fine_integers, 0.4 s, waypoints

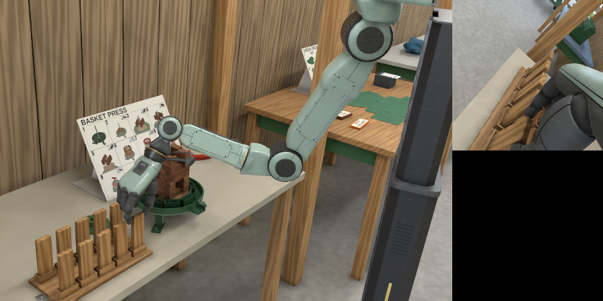R 591 261 142, 8 -2 -100, 28 96 0, 26, tips 20 25 149, 20 88 150, 8 52 90, -13 48 79. Base. Camera -31 1373 930, 29 -86 -41, -93 -35 8
59069,26123,14154,4311,30280,-154,2614,1952,2472,14855,1967,8782,14983,771,5210,8956,-1331,4838,7948,0,0,0

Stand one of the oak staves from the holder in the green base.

59048,26097,13919,4175,30380,-154,2286,1952,2772,14855,1966,8482,14983,759,5197,8994,-1333,4837,7958,-40,0,-2
